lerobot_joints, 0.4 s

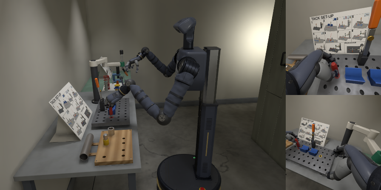R joints 22 49 8 123 75 -84 30, 479 -264 1086, 5 48 -87, 98 15 14, 62, tips 15 8 124, 24 85 125, 6 85 125, -10 40 66, -21 39 60. L joints 25 17 -23 113 3 -88 68, 586 148 937, 28 -36 -89, -84 -55 -4, 16, tips 15 -32 124, 24 -62 125, 6 -63 125, -10 -42 56, -22 -42 51. Torso joints 709. Base. Camera 247 1463 1495, 8 -94 -34, -100 -7 -3
{"right_j1.pos": 21.5, "right_j2.pos": 49.2, "right_j3.pos": 8.1, "right_j4.pos": 122.8, "right_j5.pos": 75.0, "right_j6.pos": -84.0, "right_j7.pos": 30.0, "right_grip.pos": 64, "right_thumb_x.pos": 15.1, "right_thumb_y.pos": 8.4, "right_thumb_z.pos": 124.5, "right_index_x.pos": 23.7, "right_index_y.pos": 85.0, "right_index_z.pos": 125.3, "right_middle_x.pos": 6.0, "right_middle_y.pos": 84.9, "right_middle_z.pos": 125.3, "right_ring_x.pos": -9.9, "right_ring_y.pos": 40.2, "right_ring_z.pos": 66.1, "right_little_x.pos": -21.5, "right_little_y.pos": 38.8, "right_little_z.pos": 59.7, "left_j1.pos": 24.7, "left_j2.pos": 16.6, "left_j3.pos": -23.1, "left_j4.pos": 113.2, "left_j5.pos": 3.4, "left_j6.pos": -87.5, "left_j7.pos": 68.3, "left_grip.pos": 17, "left_thumb_x.pos": 14.8, "left_thumb_y.pos": -31.7, "left_thumb_z.pos": 123.6, "left_index_x.pos": 24.1, "left_index_y.pos": -62.0, "left_index_z.pos": 125.2, "left_middle_x.pos": 6.0, "left_middle_y.pos": -63.3, "left_middle_z.pos": 124.6, "left_ring_x.pos": -10.1, "left_ring_y.pos": -41.9, "left_ring_z.pos": 56.2, "left_little_x.pos": -22.0, "left_little_y.pos": -41.9, "left_little_z.pos": 50.6, "t1.pos": 708.7, "forward.pos": 0.0, "left.pos": 0.0, "turn_left.pos": 0.0}

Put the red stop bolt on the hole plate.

{"right_j1.pos": 21.4, "right_j2.pos": 49.2, "right_j3.pos": 8.2, "right_j4.pos": 122.8, "right_j5.pos": 75.0, "right_j6.pos": -84.0, "right_j7.pos": 30.0, "right_grip.pos": 65, "right_thumb_x.pos": 15.3, "right_thumb_y.pos": 7.8, "right_thumb_z.pos": 124.5, "right_index_x.pos": 23.6, "right_index_y.pos": 85.2, "right_index_z.pos": 125.3, "right_middle_x.pos": 6.0, "right_middle_y.pos": 85.1, "right_middle_z.pos": 125.3, "right_ring_x.pos": -10.0, "right_ring_y.pos": 40.1, "right_ring_z.pos": 66.9, "right_little_x.pos": -21.0, "right_little_y.pos": 38.8, "right_little_z.pos": 59.0, "left_j1.pos": 24.1, "left_j2.pos": 16.5, "left_j3.pos": -23.6, "left_j4.pos": 112.7, "left_j5.pos": 2.6, "left_j6.pos": -87.2, "left_j7.pos": 68.4, "left_grip.pos": 1, "left_thumb_x.pos": 17.4, "left_thumb_y.pos": -53.1, "left_thumb_z.pos": 116.1, "left_index_x.pos": 22.2, "left_index_y.pos": -51.4, "left_index_z.pos": 121.7, "left_middle_x.pos": 5.7, "left_middle_y.pos": -52.5, "left_middle_z.pos": 120.2, "left_ring_x.pos": -10.6, "left_ring_y.pos": -41.4, "left_ring_z.pos": 56.9, "left_little_x.pos": -21.6, "left_little_y.pos": -41.9, "left_little_z.pos": 50.5, "t1.pos": 708.8, "forward.pos": 0.2, "left.pos": 0.0, "turn_left.pos": 0.0}
